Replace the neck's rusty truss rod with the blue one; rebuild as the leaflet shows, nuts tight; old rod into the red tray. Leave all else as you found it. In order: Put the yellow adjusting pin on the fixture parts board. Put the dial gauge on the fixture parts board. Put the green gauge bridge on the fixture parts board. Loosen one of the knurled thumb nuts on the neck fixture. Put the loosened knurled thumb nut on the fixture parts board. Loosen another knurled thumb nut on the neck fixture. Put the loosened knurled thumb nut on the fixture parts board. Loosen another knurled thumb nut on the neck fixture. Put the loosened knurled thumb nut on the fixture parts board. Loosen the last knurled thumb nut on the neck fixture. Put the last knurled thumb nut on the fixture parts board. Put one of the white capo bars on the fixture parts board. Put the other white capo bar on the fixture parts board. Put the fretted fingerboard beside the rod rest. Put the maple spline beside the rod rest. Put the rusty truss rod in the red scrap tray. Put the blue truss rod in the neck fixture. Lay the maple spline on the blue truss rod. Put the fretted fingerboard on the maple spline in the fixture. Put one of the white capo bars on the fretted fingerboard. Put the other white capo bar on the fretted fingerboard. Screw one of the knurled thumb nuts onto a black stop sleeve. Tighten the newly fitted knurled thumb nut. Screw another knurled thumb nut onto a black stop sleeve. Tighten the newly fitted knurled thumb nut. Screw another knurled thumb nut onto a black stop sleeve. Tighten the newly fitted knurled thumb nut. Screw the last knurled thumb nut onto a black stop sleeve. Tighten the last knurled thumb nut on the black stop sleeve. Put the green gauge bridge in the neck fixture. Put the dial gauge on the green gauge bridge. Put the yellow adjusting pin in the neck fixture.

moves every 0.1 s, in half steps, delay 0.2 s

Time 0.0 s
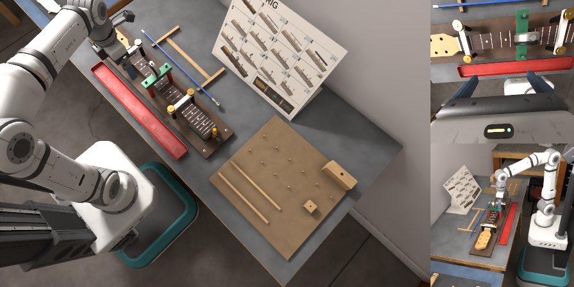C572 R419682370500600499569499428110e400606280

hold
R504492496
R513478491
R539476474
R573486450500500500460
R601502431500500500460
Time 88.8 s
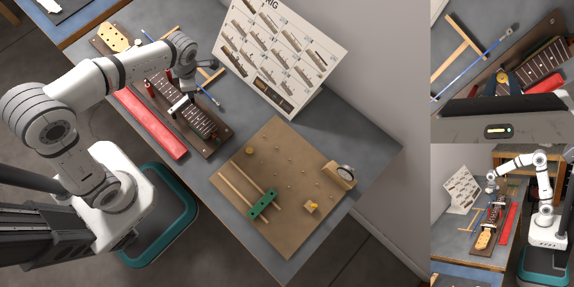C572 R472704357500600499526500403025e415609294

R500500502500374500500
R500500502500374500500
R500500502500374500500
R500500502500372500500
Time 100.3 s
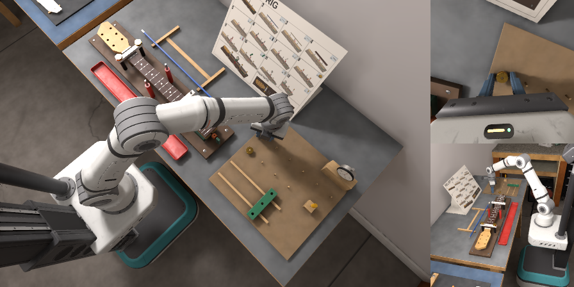C572 R537723322499600500593500463036e457626296

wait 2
R494486503500504500500
R485470508500508500500
R456456523500524500500
R426452540500540500504
R401454555500554500500
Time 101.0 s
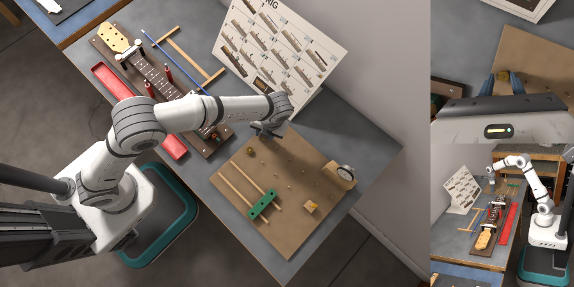C572 R536720323499600500592500460036e455625296

R388460562500562500500
R384464565500566502500
R382462565500566502500
R382462563500566502500
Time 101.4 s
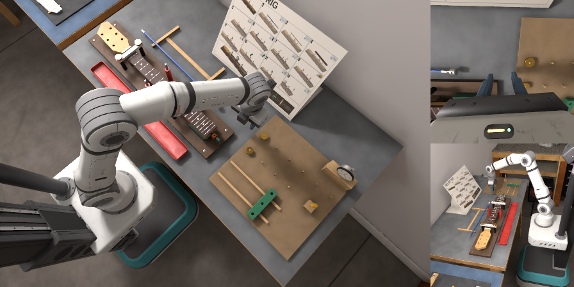C572 R518711333500600499573500431040e440616296

R382464565500566500500
R382464565500566500500
R382464565502564502500
R382464565502564502500
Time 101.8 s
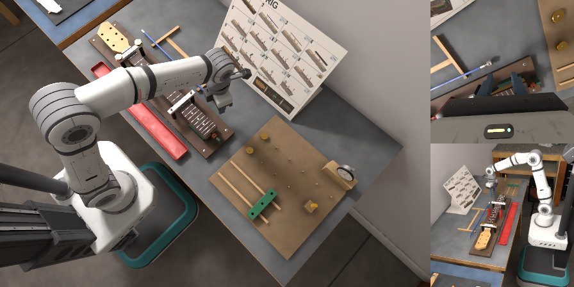C572 R494704346500600499534499406040e424611295

R382464565500566502500
R382466565500566502500
R382470565502566502500
R380476567502566502500
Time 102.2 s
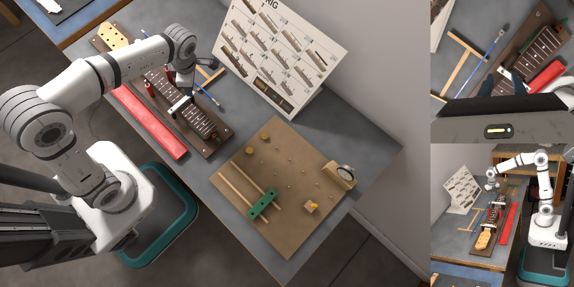C572 R470696359501600499488499401040e412608292

R378486567500568502500
R379496569500568502500
R379504569500568502500
R379508569502568502500
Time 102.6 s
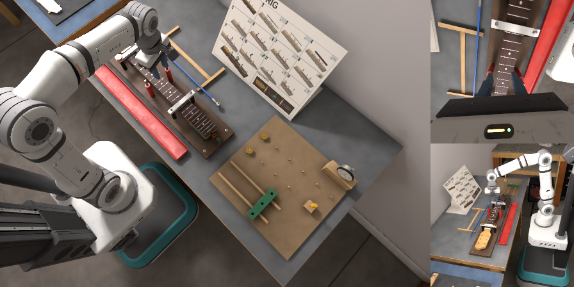C572 R445692372501600499444500417040e407607292

R378510567502568502500
R386514562502562502500
R399520557500556502500
R432526539500538502500
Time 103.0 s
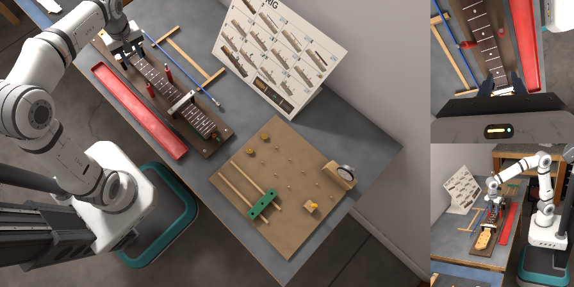C572 R421693385501600499412500453040e404608298

R462526522500520502500
R487518507500508502500
R496508504
hold
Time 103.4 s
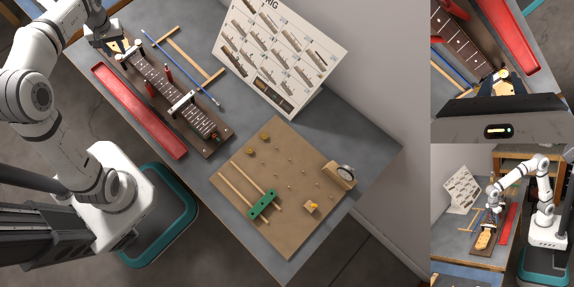C572 R406698394500600499402500479040e401610305

hold
R500510500
R500520500
R500524500
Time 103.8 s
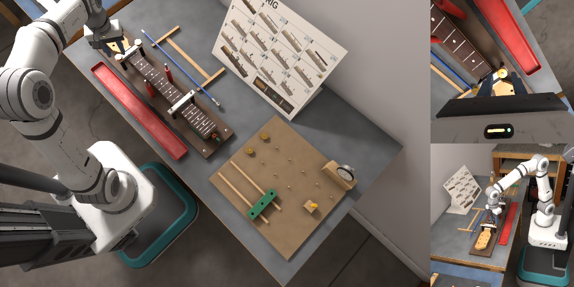C572 R405699394500600499402499481040e401610306

R500522500
R500516500
R500510500
R500504500
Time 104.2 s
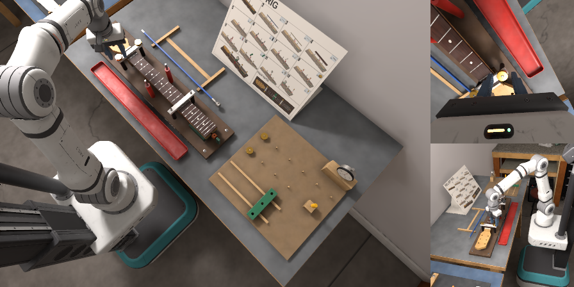C572 R405703394500600499402499480040e401611308

hold
R500500500502500500460
hold
R500500500
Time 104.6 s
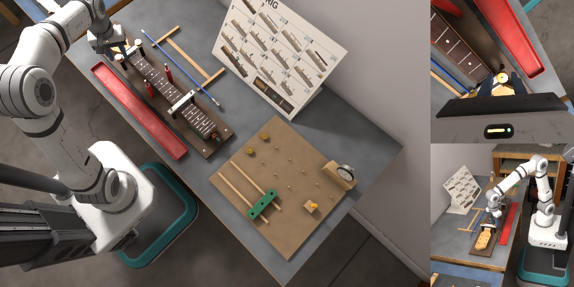C572 R405704394500600499402499480040e401611308

hold
hold
hold
hold
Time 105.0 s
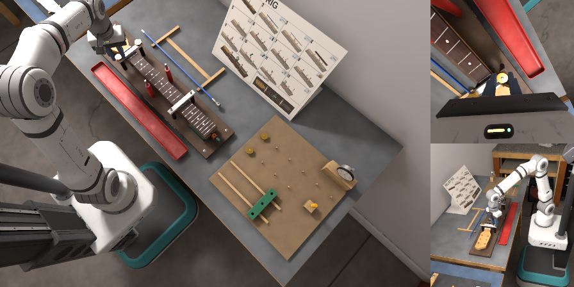C572 R405704394500600500402500480025e401611308

hold
R500502500500450498500
R500502500500400498500
R500502500500376498500
R500502500500374500500
R500502500500374500500
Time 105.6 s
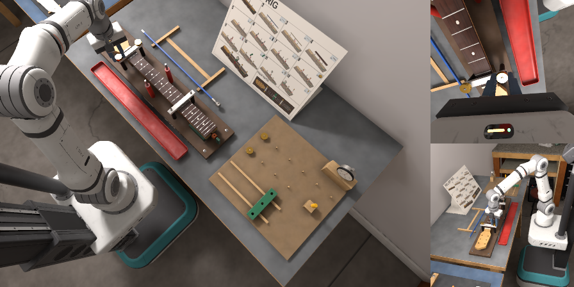C572 R405704394500600500420500441025e401611308

R500502500500374500500
R500502500500372500500
R500502502500372500500
R500502502500374500500
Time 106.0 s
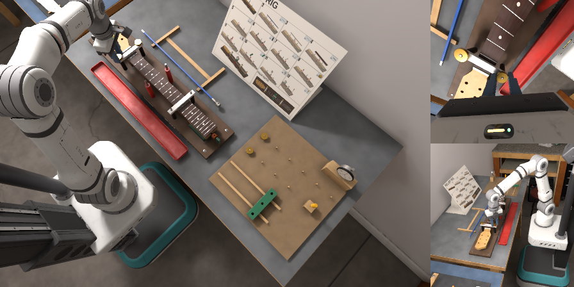C572 R405704394500600499495499400025e401611308

R500502502502374500500
R500502502502372500500
R500502502502372500500
R500502502500374500500
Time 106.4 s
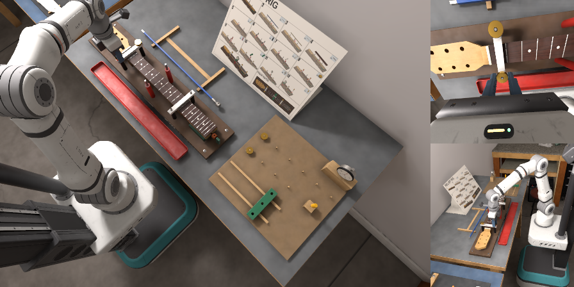C572 R405704394500600499575499434025e401611308

R500502502500374500500
R500502502500374500500
R500502502500372500500
R500502502500372500500
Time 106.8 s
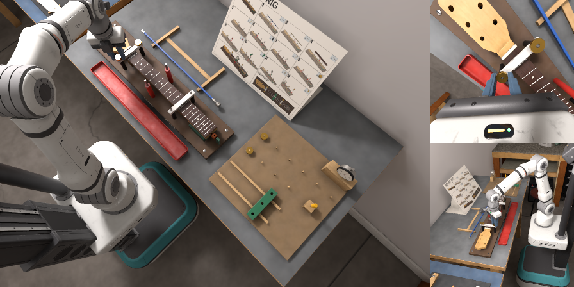C572 R405704394500600499599500517025e401611308

R500502502500374500500
R500502502500374500500
R500502502500374500500
R500502502500372500500
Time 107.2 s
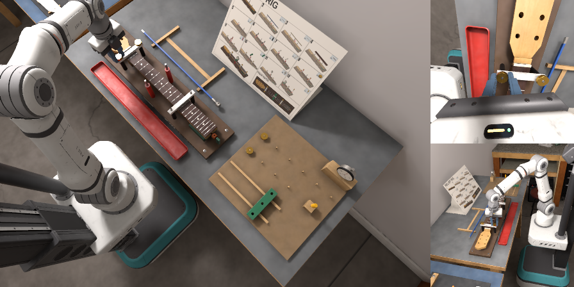C572 R405704394500600499549501587025e401611308

R500502502500372500500
R500502500500374500500
R500502500500374500500
R500502500500372500500
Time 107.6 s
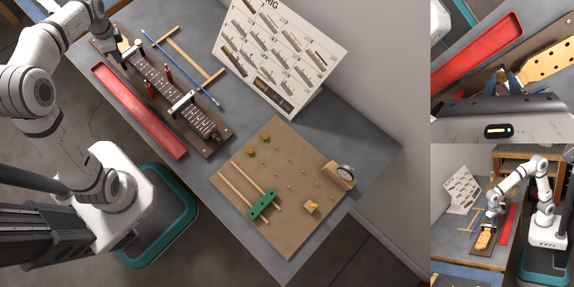C572 R405704394500600499462501593025e401611308

R500502500500380500510
R500502500500422500507
R500502500500474500500
R500502500500540500500
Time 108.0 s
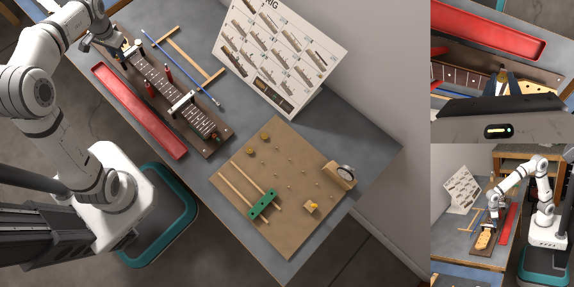C572 R405704394500600500406500533025e401611308

R500500500500594500500
R500498500500622500500
R500498500500626500500
R500500500500626500500
